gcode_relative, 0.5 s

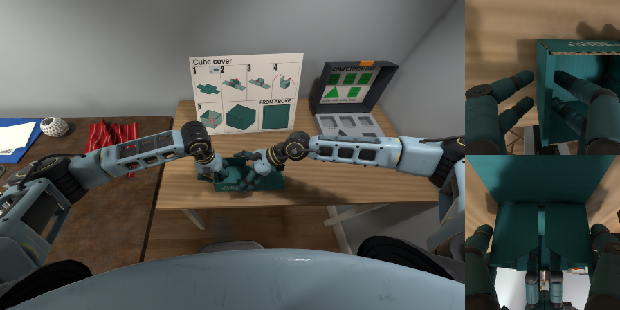R 386 -53 50, 3 67 -74, -100 4 0, 112, tips 19 -65 132, 19 64 132, -19 64 132, -19 -65 131. L 387 37 39, 0 -14 -99, -3 -99 14, 19, tips 19 18 129, 19 -17 129, -19 -18 129, -19 16 128. Base. Head -4 58. Camera 122 -5 597, 53 -4 -85, -7 -100 0

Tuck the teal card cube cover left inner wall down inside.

T1 G91 G1 X0.0 Y0.0 Z0.0 A0.0 B0.0 C0.0 S111.5
T2 G91 G1 X0.2 Y-0.3 Z58.1 A-15.0 B0.2 C0.1 S46.3
T2 M100 (thumb) 0.0 4.5 0.4
T2 M100 (index) 0.0 -2.5 0.3
T2 M100 (middle) 0.0 -1.9 0.3
T2 M100 (ring) 0.0 3.8 0.2
